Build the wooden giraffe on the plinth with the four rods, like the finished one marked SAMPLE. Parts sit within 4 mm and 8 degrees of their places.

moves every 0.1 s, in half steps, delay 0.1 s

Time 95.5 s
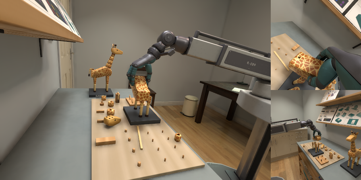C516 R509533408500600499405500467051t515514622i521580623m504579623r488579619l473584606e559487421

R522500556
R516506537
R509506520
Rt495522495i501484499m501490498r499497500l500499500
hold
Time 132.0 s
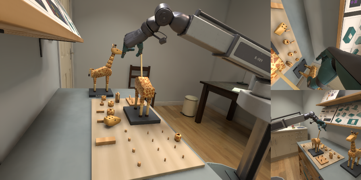C516 R494505429493573568406518471034t515513622i515588622m506536587r491531579l481533571e548468406

R450514521464504495500t500497501i500492501
R455526519464504495500t501497500i501489500m500499498r500499497l501499498
R461534518461504493500t500495500i500497500m501500500r500500499l501500500
R467538515461504493500t500501500m500500501
R470542514462504495500t500501500i500502500
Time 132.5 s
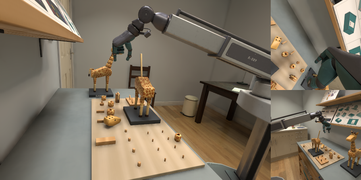C516 R482511432500592539406513469030t515511622i516577623m506536586r491531577l482532570e532466423

R476544510462502495500t500506499i500495500m500499499r500499498l501500499
R480548509461502493500t500501500i500501500m500501500r500499500l500500501
R482550509463504493500t500502500m500501500r500500501
R484552508463504493500m500501501r500500501
R487554505461504493500
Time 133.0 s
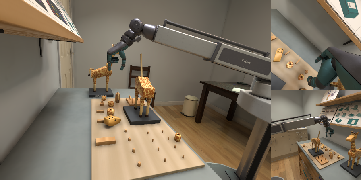C516 R476525433507600505405508469028t515515622i516578623m506537587r491531578l482532570e523475439

R489558505461504493500
R490560502463504493500r500500499
R492564500463504493500
R493570498461504493500
R495578495464504495500
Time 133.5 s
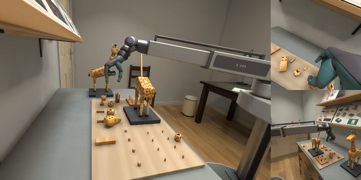C516 R474541432513594469405503470027t515516622i516579623m506537587r492531578l482532571e518493453

R499588486472502497500
R503594479481502497500
R505592472
R506580467
R507558469500500500500
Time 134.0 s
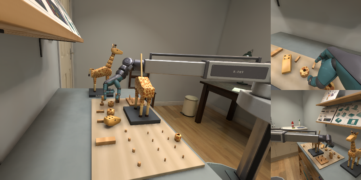C516 R474564425515586452404501471027t515516622i516579623m506537587r492531578l482532571e517519456

R504536474
R502518485
hold
hold
hold
hold
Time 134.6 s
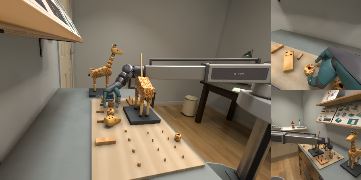C516 R475571421515586452404501471027t515516622i516579623m506537587r492531578l482532571e518527451

hold
R500498502
hold
R500498500
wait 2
R500512492
R502524483
R502526483
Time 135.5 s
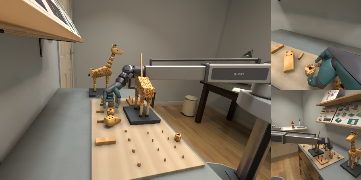C516 R475573419515586452404501471027t515516622i516579623m506537587r492531578l482532571e518527451

R503522487
R502514493
R501504498
hold
Rt500501500i500499500
Rt500504500i500496500
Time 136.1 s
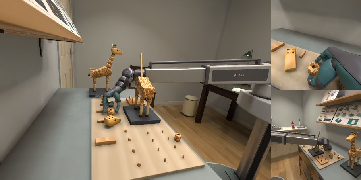C516 R476577417515586452404501471027t515516622i516579623m506537587r492531578l482532571e519531448

Rt500508500i500492500
hold
Rt500503499m500499498r500500498l501500499
Rt500505498i500494499m500498496r500499496l502499496
Rt500507498i500492499m500498496r500499496
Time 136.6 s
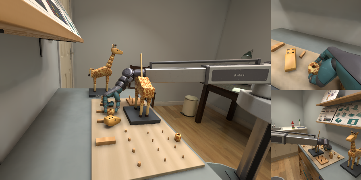C516 R476576417515586452404501471019t515521622i515573623m506536586r492531578l482532570e519531448

Rm500498496r500499496l501499496
Rm500498496r500499496l501499496
Rt501507499m500498496r500499496
Rm500499496r500499496l501500497
R500496500
R500480500m500500497r500500497
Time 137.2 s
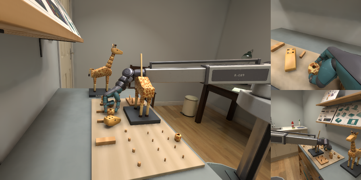C516 R476577417515586452404501471016t515521622i515572623m507533579r492529571l483530563e519531448

R499458502
R499436511498500499500
R501418518496500499500m500500499r500500497
R502408526491500498500
R504406534489498497500
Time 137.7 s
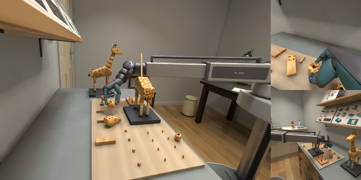C516 R476564419515586451404501471016t515521622i515572623m507533576r492529569l483531561e519520450

R508408541487498497500
R513410542485498498500
R518412545484500496500
R522412546484500496500
R526414547484498496500
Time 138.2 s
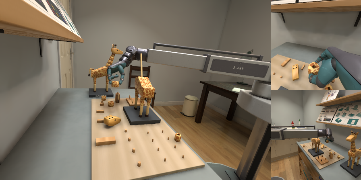C516 R479538429518579441404500471016t515521622i515572623m507533576r492529569l483531561e520502463

R530416546484498494500
R534418545484500494500
R538420546484500496500
R544420543484498496500
R548424542486500495500t499506499
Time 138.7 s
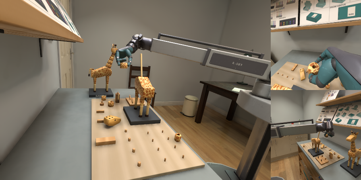C516 R486518439521570432404500471016t515521622i515572623m507533576r492529569l483531561e527486477

R550432535489500497500
R549444529491500498500
R540460519493498498500
R529478509t501507499
R516490504
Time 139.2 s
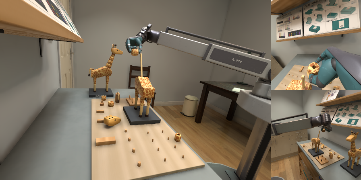C516 R500498449522562425404499471017t514521622i515572623m507533576r492529569l483531561e538475486

hold
hold
hold
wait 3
R500500498
hold
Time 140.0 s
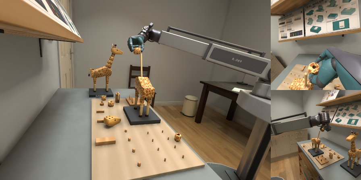C516 R502497449523562425405499470016t514521622i515572623m507533576r492529569l483531561e539474487

hold
hold
R511496493500504498500
R523492484499506496500t502506499
R524494482499506496500
R516498483499504496500
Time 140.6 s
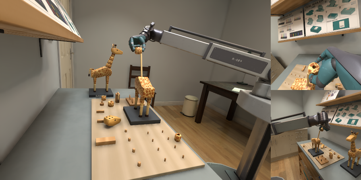C516 R505496447522561424404501473016t514521622i515572623m507533576r492529569l483531561e542474485

R510504489500502498500
R504510493
R501512496
R500510498
R500506498
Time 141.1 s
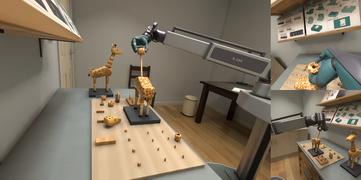C516 R508498444521560423403502475017t515521622i515572623m507533576r492529569l483531561e546475482

hold
hold
hold
R501518496
R503538487
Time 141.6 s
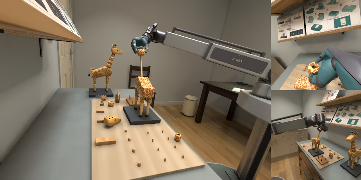C516 R508499444521560423403502474017t515521622i515572623m507533576r492529569l483531561e546476482

R505552480
R507558478
R507564478
R507564478
R507562478
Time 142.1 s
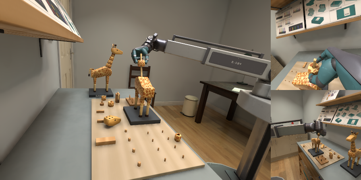C516 R509512439521560423403502474017t515521622i515572623m507533576r492529569l483531561e548488477

R507558478
R504546483
R501532489t500505499i501495499
R501516496t500502500i500498500r500500499l501500500
Rt500499500i500501500r500500501l499500500
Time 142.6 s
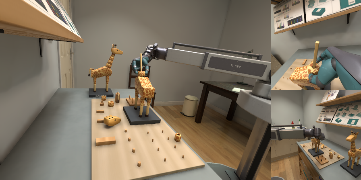C516 R511526433521560423403502474017t515521622i515572623m507533576r492529569l483531561e550499472

Rr499500500l500500501
Rt500499500i500501500r500500499l500500501
Rt500499500i500501500r500500499l501500500
Rt500497500i500503500
Rt500495500i500505500m500501503r500500503l500501502
Rt500497500m500500505r500500504l500501506
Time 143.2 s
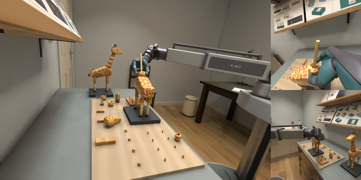C516 R511526433521560423403502474021t515518622i515575623m507533576r492529569l483530561e550500472

Ri500503500m500501506r500500505
Rm500501506r499501503l500501504
Rm500501503r499501503
Rm500501503l500501502
Rm500501503r500501502l500501502
Rr500501502l500501502
R499502502m499501502l500500502
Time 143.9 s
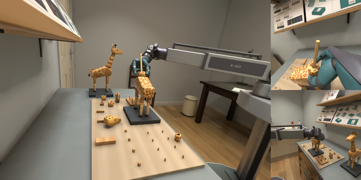C516 R511526433521560423403502474026t515516622i515579623m507535586r491531577l482532568e550500472

R494504518
R490506535t500501500i500498500l500500502
R483512537502502501500t500502500i500497500
R475520531507502502500t500506499i500493500m501499497r500499497l501500498
R463536524513504501500t500502500i500499500m500501500r500500499l500500501
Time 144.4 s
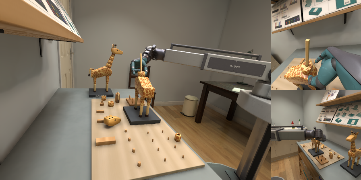C516 R508529440520562424403501475025t515517622i515577623m506536587r491531578l482532570e548501477

R449552519517504502500t500502500i500496500m500501500r500500499l501500500
R438564516522506505500t500499501i500502500m500501502r500500501l500500502
R435570512526508506500t500499500m500500501
R434572508529508507500
R434574506529510507500
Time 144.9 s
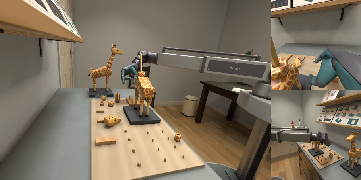C516 R493545444515575436402503480022t515519622i515576623m506536587r491531579l482532570e537507477

R433574505529510507500
R435572504529508507500r500500499
R439570503524506506500
R447562503517506504500
R461550502511506503500
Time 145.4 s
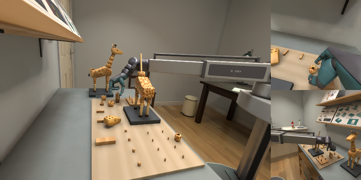C516 R476565446507589454401501487023t515518622i515576623m506536587r491531578l482532570e525518470

R475534498507504502500
R487518499
hold
hold
hold
hold
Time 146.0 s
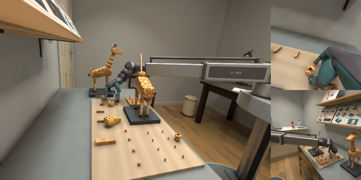C516 R471571446506590458401501489023t515518622i515576623m506536587r491531578l482532570e520524467

R501512496
R501524489
R501526487
R499520490
R501512496
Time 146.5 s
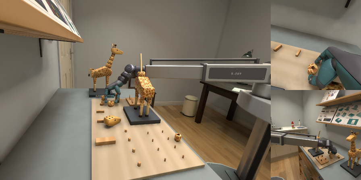C516 R471576444506590458401501489023t515518622i515576623m506536587r491531578l482532570e520528466

hold
hold
Rt500501500i500498500
Rt500505500i500495500
Rt500508500i500492500
Rt500509500i499495500
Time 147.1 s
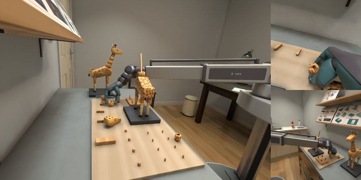C516 R472577444505590458401501489019t515521622i515573623m506536587r491531578l482532570e520529465

Rt500503500i500494499
Rm500500499r500500499l501500500
Rt500503499i501492499m500498496r500499496l501500497
Rt501505498l502499496
Rt501506498m500498496r500499496
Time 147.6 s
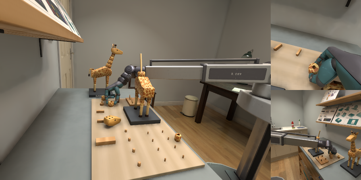C516 R472577444505590458401501489014t515523622i515569623m506535585r492531577l482532568e520529465

Rm500498496r500499496l501499496
Rm500498496r500499496
R500498500m500499496r500499496l501500497
R500480500m500499496r500499496
R502460500
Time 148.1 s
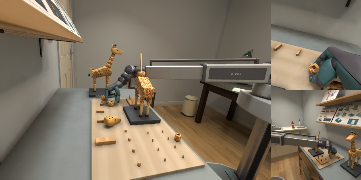C516 R472576444506590458401501489013t515523622i515569623m506533579r492529572l483530563e520529465

R509442502498500500500t500506499m500500497r500500497l500501499
R517428502494500500500
R528416503491500496500
R536404505488500495500
R539400509484500494500r500500498
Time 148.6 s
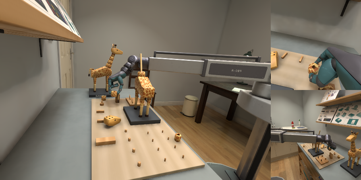C516 R476557444507588454401502489013t515523622i515569623m506533576r492529569l483531561e524515466

R539400509482500494500
R539402509482500494500
R542400510482500494500
R542400512482500492500
R542402512482500492500
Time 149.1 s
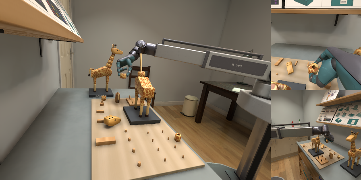C516 R488530446510580441401505489013t515523622i515569623m506533576r492529568l483531561e533495472

R543404514482500494500
R543406514484500494500
R541410514486500495500
R536420514489500497500
R529442509491498498500
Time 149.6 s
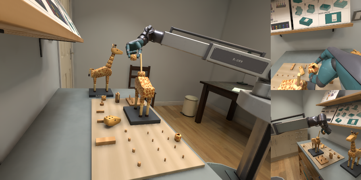C516 R499504449513570430401508490013t515523622i515569623m506533576r492529568l483531561e542476479

R520464507493498498500
R509482504
hold
R498500500
hold
R500500498
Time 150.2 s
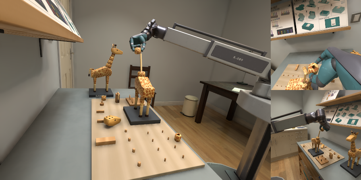C516 R503497450515567428401509489013t515523622i515569623m506533576r492529568l483531561e546469482

R509494487500502500500
R519490479500506500500
R519492479
R513498484500504500500
R506506490
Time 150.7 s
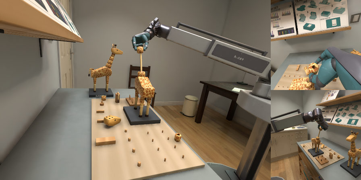C516 R506496446512568427401509491013t515523622i515569623m506533576r492529568l483531561e550469478

R502512493
R501512496
R501510498
R500506498
hold
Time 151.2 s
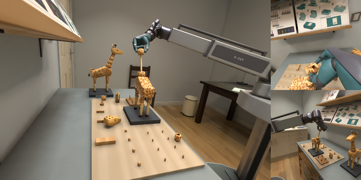C516 R507498444512567427401509492013t515523622i515569623m506533576r492529568l483531561e552471476

hold
hold
R501518496
R505538486
R507554480
R507562478
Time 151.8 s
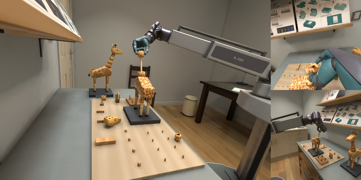C516 R508502443512567427401509492013t515523622i515569623m506533576r492529568l483531561e552474475

R507564478
R507560478
R506548482
R503532489t500505499i500496499
R501516496t500502500i500499500r500500499
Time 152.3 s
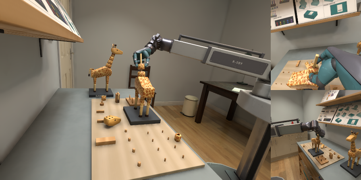C516 R510518437512567427401509492013t515523622i515569623m506533576r492529568l483531561e555488469

Rt500499500i500501500r500500501
R500500500r499500500
Rt500499500i500501500r500500499
Rt500499500i500501500r500500499
Rt500497500i500503500
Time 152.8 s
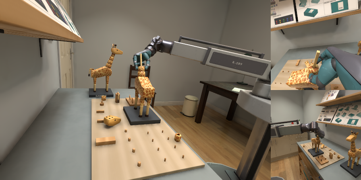C516 R510520436512568427401509492015t514522622i515570623m506533576r492529569l483531561e555489469

Rt500496500i500504500
Ri500505500m500501503r500501503l500500503
Rm500500506r500500504l500500505
Rm500501506r500500505l500500504
Rt501500500i500501500m500501505r499500504
Ri500501500m500501503r499501503l500501502
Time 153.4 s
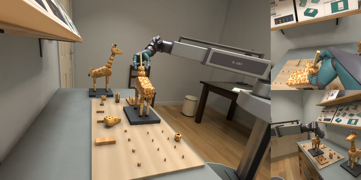C516 R510520436512568427401509492022t514518622i515576623m507534581r492529574l482531565e555489469

Rm500501503r499502503l500501505
Rm500501503
R499502504
R497502519m500501502
R495502536t500501500i500498500m500501501
R488508544502504500500t500502500
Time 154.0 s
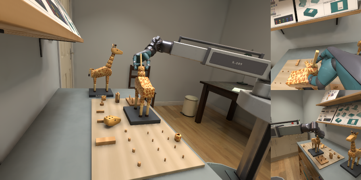C516 R510520438512567427401509492023t515518622i515577623m507535586r491532578l482532570e555490470

R480518544506508500500t500506499i500494500m500500497r500499497l500500499
R465532540508514500500t500502500i500499500m500501501r500500499l500500501
R450546539512520499500t500503500i500497500m499500500l500500501
R441556536514526499500t500499501i500502500m500501502r500500501
R436560531516530498500m500500501
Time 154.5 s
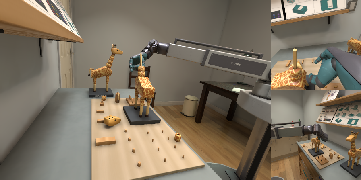C516 R503527449505572430400510502018t515522622i515573623m506536586r491531578l482532569e551493476

R437560526518532498500l500501501
R438558524518532499500
R440560523518534499500r500500499
R439560521516534500500
R441560521516534500500
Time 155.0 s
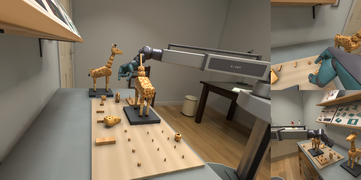C516 R485543457489581443405509531020t515521622i515574623m506536587r491531579l482532570e542503471

R439560521516534500500
R435564521516532498500
R433566521516532498500
R439562520514528499500
R447556518512524499500
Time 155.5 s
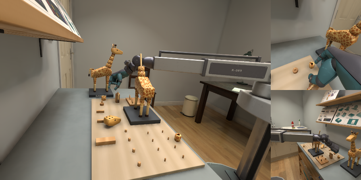C516 R468561463476588460419505558020t515521622i515575623m506536587r491531578l482533570e529515463

R460544512508516500500
R471532507504510501500
R484516504502506501500
hold
hold
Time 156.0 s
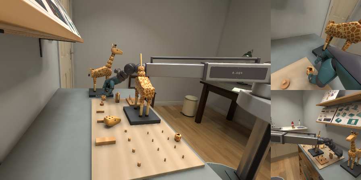C516 R458571467471591469427501569020t515521622i515575623m506536587r491531578l482533570e520524460

hold
hold
R497512497
R494526493
R492528492
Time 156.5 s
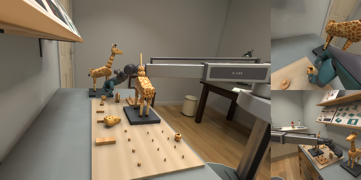C516 R458572466471591469428500569020t515521622i515575623m506536587r491531578l482533570e520525459

R494520491
R497512495
hold
hold
Rt500503500i500499500
Rt500506500i500495500
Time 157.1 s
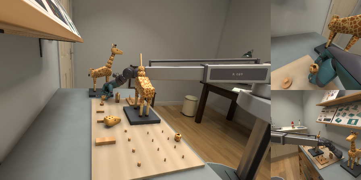C516 R457577465471591469428500569020t515521622i515575623m506536587r491531578l482533570e518529458

Ri500492500
Rt500505500i500493500
Rt500505500i500495500
Rt500502499i500497500
Rt500506498i500493499m500499497r500499496l501499498
Rm500498496l501499496
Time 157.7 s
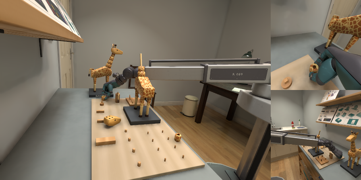C516 R457577465471591469428500569011t515526623i515568623m506536587r491531578l482533570e518529458

Rt501508498i501493499m500498496r500499496
Rm500498496r500499496l501499496
Rm500498496r500499496l501500496
Rm500499496r500499496
Rm500499496r500499496l501500498
R500496502
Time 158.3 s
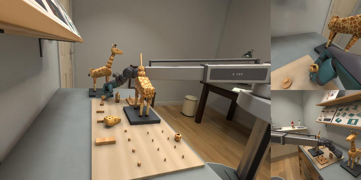C516 R457577465471591469428500569008t515527622i515567623m507533580r491530572l483531563e518529458

R500480502m500500497r500500497
R502462500
R514450499498500499500
R528442495496502499500
R546432493493504498500
